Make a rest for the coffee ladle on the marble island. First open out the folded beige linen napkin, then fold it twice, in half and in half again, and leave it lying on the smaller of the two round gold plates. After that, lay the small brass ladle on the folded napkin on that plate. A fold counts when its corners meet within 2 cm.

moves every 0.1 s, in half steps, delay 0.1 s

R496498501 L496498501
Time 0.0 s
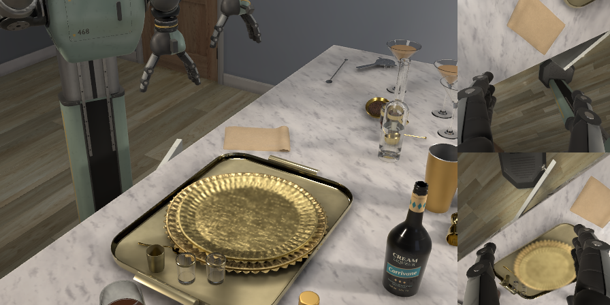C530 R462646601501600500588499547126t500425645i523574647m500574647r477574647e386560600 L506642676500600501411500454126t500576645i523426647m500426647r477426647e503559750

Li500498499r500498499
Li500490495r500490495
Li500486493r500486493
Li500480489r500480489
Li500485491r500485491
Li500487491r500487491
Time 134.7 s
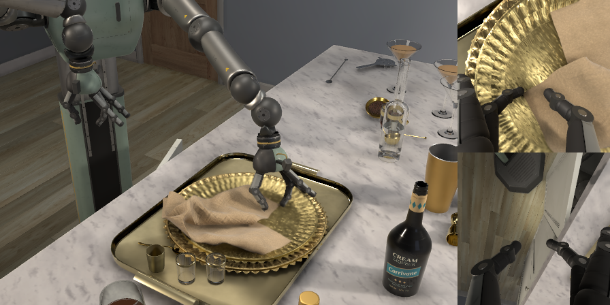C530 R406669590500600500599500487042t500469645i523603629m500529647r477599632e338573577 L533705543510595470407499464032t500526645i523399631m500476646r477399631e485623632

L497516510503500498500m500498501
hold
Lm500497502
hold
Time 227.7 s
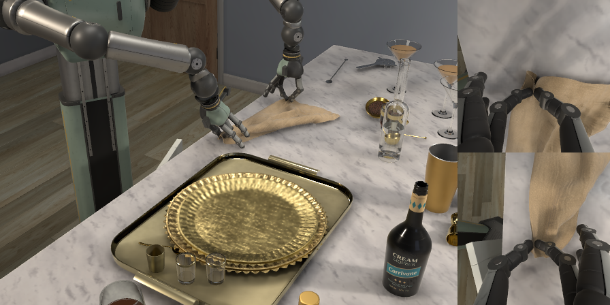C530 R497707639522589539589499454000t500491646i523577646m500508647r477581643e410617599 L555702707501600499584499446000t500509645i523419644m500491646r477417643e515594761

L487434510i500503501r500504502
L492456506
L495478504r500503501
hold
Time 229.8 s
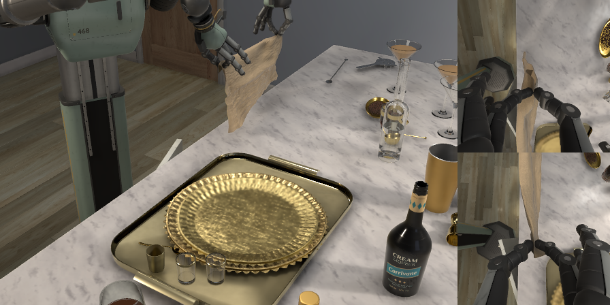C530 R494642641527589537588492453000t500491646i523577645m500509647r477578645e400581597 L542644717506600497584493446000t500509645i523423645m500491646r477423645e483560770

R465436523503500510500t500513494m500481491e490456516 L469456519
R476458514503500508500t500516493m500478489e497468515 L479470512
R487480506t500514493i500500501m500480490r500499500 L489486506
Rt500513494m500481491
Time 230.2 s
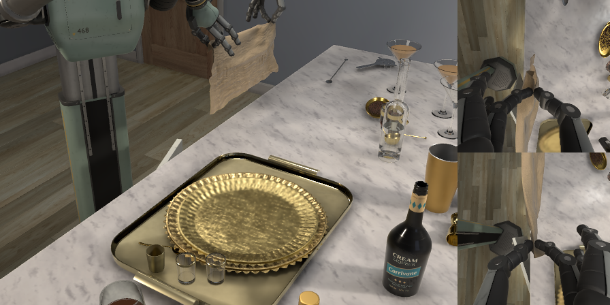C530 R489632645523590538588498453000t500491646i523578645m500509647r477577645e399574599 L537637720505600497584494446000t500509645i523423645m500491646r477423645e477557771

hold
R497498502r500501500
hold
Ri500500499
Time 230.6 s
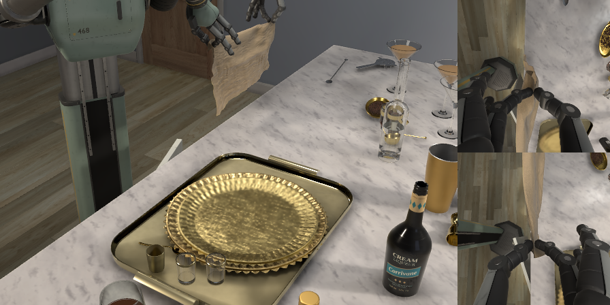C530 R489632645522590538588498453000t500491646i523577646m500509647r477578645e399574599 L537637720505600497584495446000t500509645i523423645m500491646r477423645e477557771

L494496502
R494498502
Ri500501500 L496498501
hold
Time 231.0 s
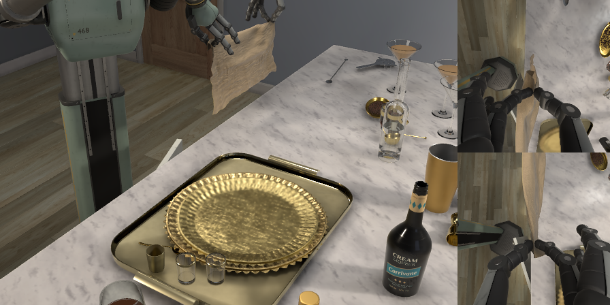C530 R488632645522590538588498453000t500491646i523577645m500509647r477578645e398574599 L537637720505600497584495446000t500509645i523423645m500491646r477423645e477557771

hold
L497498502
hold
hold
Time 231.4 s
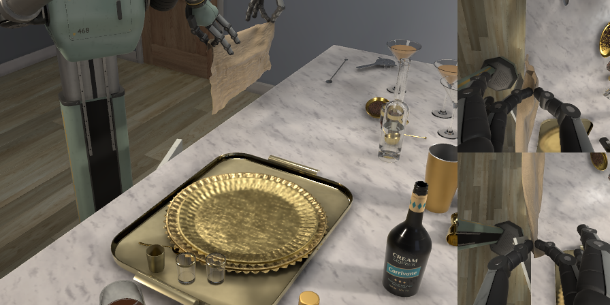C530 R488632645522590538588498453000t500491646i523578645m500509647r477578645e398574599 L537637720505600497584495446000t500509645i523423645m500491646r477423645e476557771

hold
hold
hold
hold
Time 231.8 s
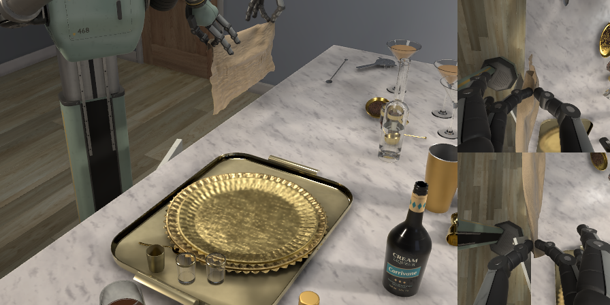C530 R488632645522590538588498453000t500491646i523578645m500509647r477578645e398574599 L537637720505600497584495446000t500509645i523423645m500491646r477423645e476557771

hold
hold
hold
hold
